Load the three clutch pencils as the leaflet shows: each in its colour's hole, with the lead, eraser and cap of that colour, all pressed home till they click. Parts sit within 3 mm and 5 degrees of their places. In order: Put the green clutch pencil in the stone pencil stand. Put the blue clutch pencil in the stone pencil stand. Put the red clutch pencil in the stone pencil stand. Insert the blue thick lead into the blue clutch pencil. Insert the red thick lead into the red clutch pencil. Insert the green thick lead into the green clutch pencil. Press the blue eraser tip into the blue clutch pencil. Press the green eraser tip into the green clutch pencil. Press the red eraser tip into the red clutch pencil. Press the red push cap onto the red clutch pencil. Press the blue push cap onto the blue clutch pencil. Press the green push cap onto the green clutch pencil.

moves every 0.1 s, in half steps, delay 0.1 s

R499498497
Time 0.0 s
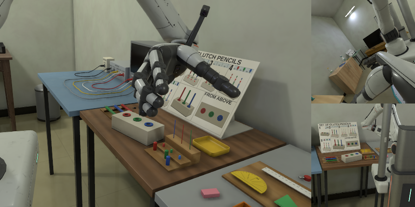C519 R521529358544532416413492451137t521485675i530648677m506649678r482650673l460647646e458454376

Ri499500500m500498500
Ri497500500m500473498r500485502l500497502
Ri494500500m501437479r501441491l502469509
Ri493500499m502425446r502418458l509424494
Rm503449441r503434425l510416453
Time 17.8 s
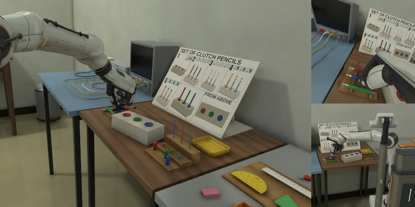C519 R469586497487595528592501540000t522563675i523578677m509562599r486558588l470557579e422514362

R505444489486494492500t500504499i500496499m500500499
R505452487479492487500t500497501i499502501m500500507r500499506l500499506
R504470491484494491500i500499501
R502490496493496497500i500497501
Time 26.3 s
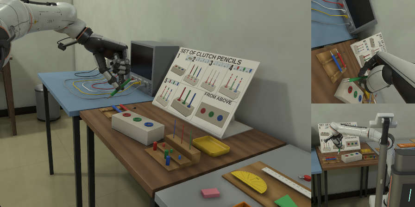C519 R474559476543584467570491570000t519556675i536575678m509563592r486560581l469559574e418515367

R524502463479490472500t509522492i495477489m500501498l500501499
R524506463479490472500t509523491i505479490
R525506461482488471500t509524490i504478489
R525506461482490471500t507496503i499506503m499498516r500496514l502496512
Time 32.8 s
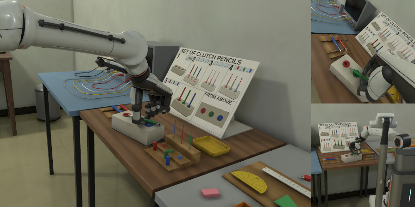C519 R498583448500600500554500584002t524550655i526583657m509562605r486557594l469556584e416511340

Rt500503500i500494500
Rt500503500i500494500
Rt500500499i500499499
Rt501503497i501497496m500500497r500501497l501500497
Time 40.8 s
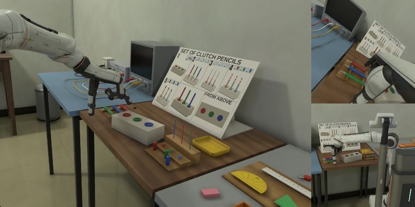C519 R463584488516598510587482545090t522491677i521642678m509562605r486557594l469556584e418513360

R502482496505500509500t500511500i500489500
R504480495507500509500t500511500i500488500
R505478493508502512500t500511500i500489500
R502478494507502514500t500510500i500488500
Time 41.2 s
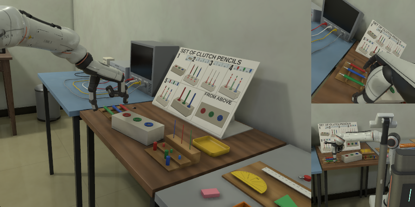C519 R463580488509599514589486544066t522506677i522625678m509562605r486557594l469556584e419512357

R502476494509502515500t500510500i500488500
R504474495509502515500t500509500i500488500
R504476495510502513500t500509500i500488500
R504478495510502513500t500509500i500488500
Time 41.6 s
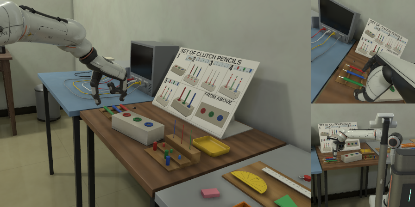C519 R463575487499598520590492542046t522519677i522610678m509562605r486557594l469556584e419512354

R503480493508502512500t500510500i500488500
R502484494506502511500t500510500i500488500
R502492496507502509500t500511500i501487500
R502502496t500512500i500494500
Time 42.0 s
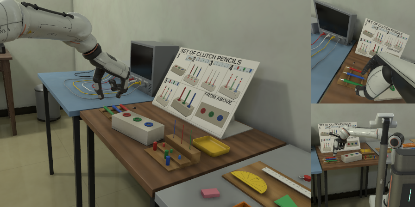C519 R463571487490596527592499540023t522533677i522592678m509562605r486557594l469556584e419511350

R502510496503502503500t500512500i500495500
R501514498t500501499i500496499r500500499
R501514498t500503498i501492498m500500498r500501498l501500499
R499512497t500504500i500499500m499500500r500501500l501499500
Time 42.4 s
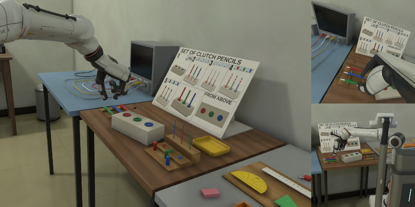C519 R463573487488595529592500539009t522544677i522585678m509562605r486557594l469556584e419511350

R499508497t500503500i500499500
R501508498t500505499i500496499m500500498r500500498l500500498
R501508498t499502500i499502500m500500501r500499500l500500501
R501508498t500502500i500501500m500500501l500500501
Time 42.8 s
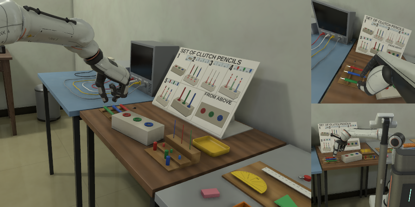C519 R463575487488595529592500539003t522547676i523581677m509562604r486558593l470555584e419511350

R499508497t500505499i500497499m500500498r500500498l500501498
R499508497t500500501i500503501m500500501r500500501l501500500
R501508498m500500501r500500501
R501504498l500500502
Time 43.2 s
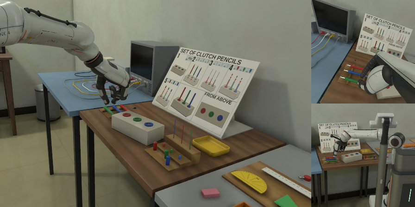C519 R463578486488595528592500539001t522550676i523582678m509562605r486557593l470555584e419511350

Rt500499500
hold
hold
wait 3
R495512511
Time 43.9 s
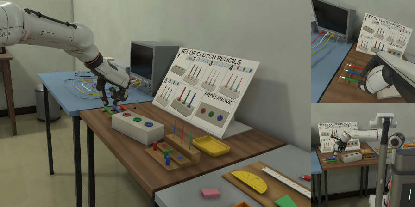C519 R463578486488595529592500539004t521548677i523584678m509562605r486557594l469556585e419511350

R490526524
R489534526
R491532520
R494526510
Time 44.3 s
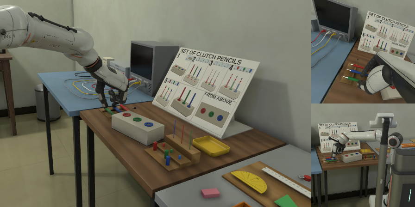C519 R462584491488595528592500539004t521548677i523584678m509562605r486557594l469556585e420512355

R497520503
R500512500
R501510498
R501506498
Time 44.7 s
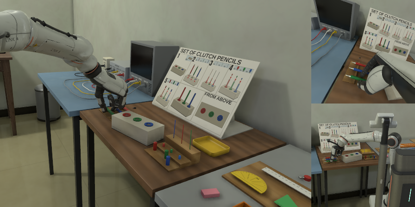C519 R461588492488595528592500539004t521548677i523584678m509562605r486557594l469556585e420512356

hold
hold
R499496497
R499494497
hold
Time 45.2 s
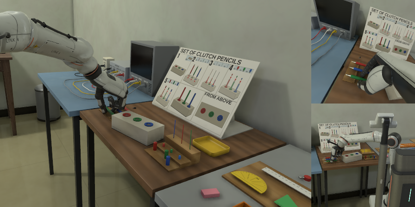C519 R461589492488595529592500539004t521548677i523584678m509562605r486557594l469556585e420512356

hold
hold
hold
R501500498
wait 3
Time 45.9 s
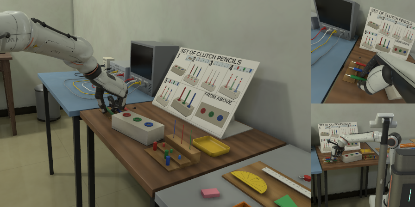C519 R461589492488595529592500539004t521548677i523584678m509562605r486557594l469556585e420512356

Rt500505500i500495500
hold
Rt500505500i500494500
Rt500501499i500498499
Rt501512496i502487496m500500498r500501498l501500498
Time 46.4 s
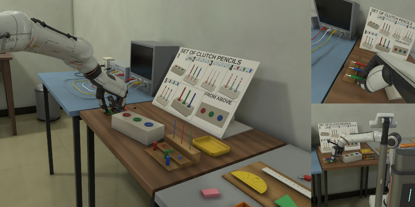C519 R461589492488595529592500539000t521552677i523581679m509562605r486557594l469556585e420512356

Rt502524491i504477490m500499495r500500496l501500496
Rt504532487i506470486r500500496
Rm500500495r500500496l501501496
Rt504532487m500500495r500500496l501501496
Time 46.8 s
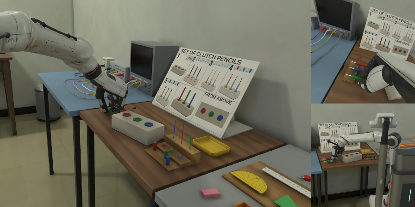C519 R461589492488595529592500539000t521553676i523578678m509561601r486557590l470556581e420512356

Rm500500496r499500496
Rm500500496r499501496l500501497
Rm500500496r500501496l500501497
Rm500500496r500501496l500501497
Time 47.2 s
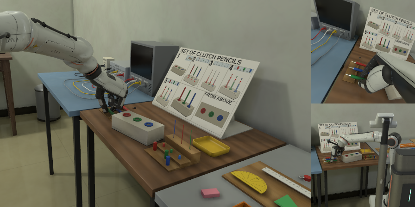C519 R461589492488595529592500539000t521553676i523578678m509562595r486557584l470558576e420512356

R501484498m500500496r500501497l500501497
R502460496
R502446494494498498500m500501497r499502498l500501498
R504448495486492492500
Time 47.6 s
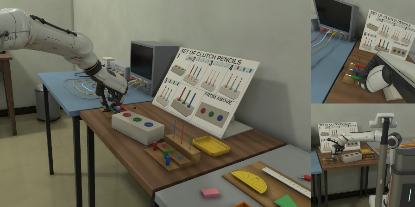C519 R461583492488595528592500539000t521553676i523578678m509562591r486558581l469559573e420512356

R505456493477488488500
R508454490472486484500m500501499r500502499
R509456489471486481500
R509456489471486481500
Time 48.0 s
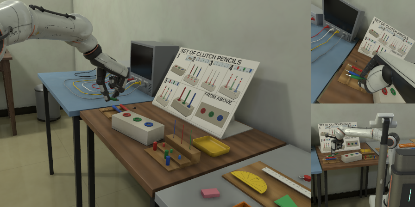C519 R463574489496599511588498547000t521553676i523578678m509564589r486560579l469560572e420513359

R507458488472486479500
R508460486472486479500
R511464485473486478500
R512470481474486478500
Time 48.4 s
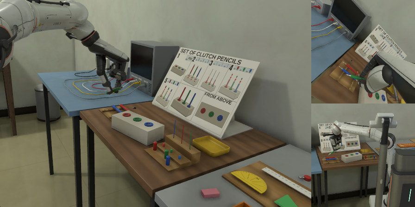C519 R466565486512599490582496556000t521553676i523578678m509564589r486561579l469559572e420515366

R514474478475488477500
R515480476473488476500
R517486475473486476500
R519490471476488475500
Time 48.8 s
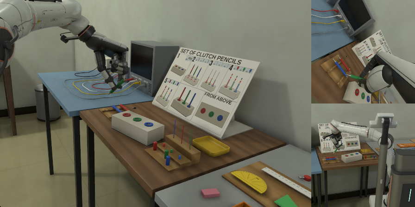C519 R470559480530592474576494565000t521553676i523578678m509564589r486561579l469559572e419516369

R520494467477488473500
R521498465477488473500
R524502463477488471500
R525504461479488472500
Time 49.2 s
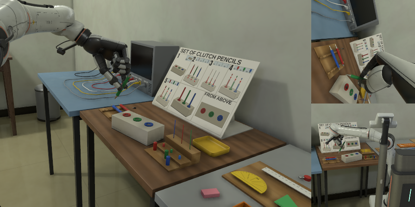C519 R476558473550578463568491573000t521553676i523578678m509564589r486561579l469559572e418515367

R523506462479488472500t505532487i505472487
R523504460480490470500
R526506459481490468500
R526506459483490469500
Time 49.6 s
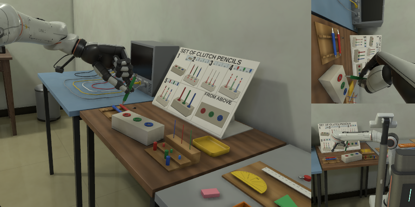C519 R482558464569559458559488580000t521554676i527578678m509564589r486561579l469559572e417513360

R525506461484490472500
R524506463484490472500t507531487i502471486
R519508469489492476500
R511510479492496484500
